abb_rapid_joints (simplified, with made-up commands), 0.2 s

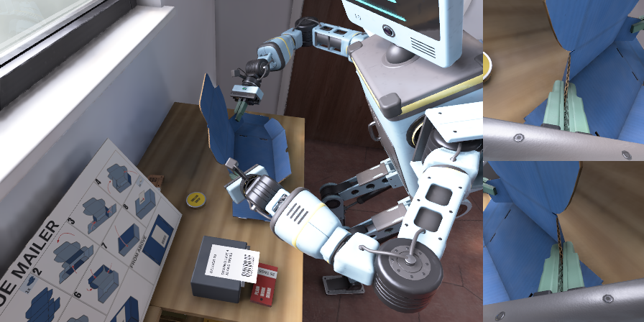R joints 114 58 -96 109 -72 25 -13, 560 -141 74, 35 76 -54, 79 -56 -27, 2. L joints 111 59 -91 108 110 -28 -18, 562 148 73, 34 -77 -54, -80 -54 26, 2. Torso joints 310. Base. Camera 569 749 719, -3 -72 -70, -100 0 4
T_ROB_R: MoveAbsJ [114.4,58.1,-95.7,108.9,-72.0,25.0,-13.2], v10, fine, tool0;
T_ROB_R: g_MoveTo 2.2;
T_ROB_L: MoveAbsJ [110.8,58.6,-91.1,107.7,109.7,-27.8,-17.6], v10, fine, tool0;
T_ROB_L: g_MoveTo 2.3;
Set_torso [310.3];
Set_base [0.0,0.0,0.0];

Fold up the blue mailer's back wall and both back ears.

T_ROB_R: MoveAbsJ [102.6,57.4,-81.7,103.9,-61.2,32.3,-36.7], v300, fine, tool0;
T_ROB_R: g_MoveTo 0.4;
T_ROB_L: MoveAbsJ [99.8,58.0,-77.9,103.8,118.2,-34.1,-38.5], v300, fine, tool0;
T_ROB_L: g_MoveTo 0.1;
Set_torso [311.2];
Set_base [0.2,-0.1,0.0];
